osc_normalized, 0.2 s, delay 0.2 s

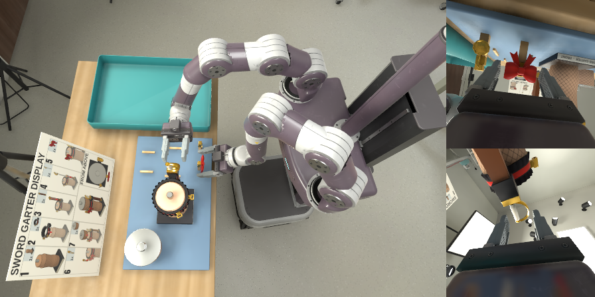R 514 7 1049, 19 95 26, -98 16 14, 50. L 425 -11 879, 80 -13 -59, 17 99 0, 80. Base. Camera 464 315 1942, -11 -33 -94, -99 16 6

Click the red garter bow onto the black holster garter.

[0.000, 0.000, 0.000, 0.000, 0.000, 0.000, -0.07, 0.000, 0.000, 0.000, 0.000, 0.000, 0.000, 0.14, 0.000, 0.000, 0.000]
